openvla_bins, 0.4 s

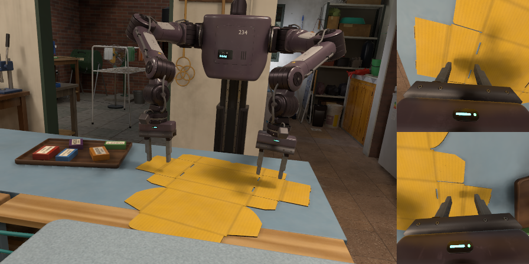R -129 84 1004, 1 98 22, -98 -4 21, 55. L 217 123 935, -14 96 23, -97 -18 18, 55. Base. Camera 1200, 6 -96 -26

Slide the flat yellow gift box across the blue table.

131 133 109 101 144 135 127 121 139 84 86 141 150 127 128 128 128
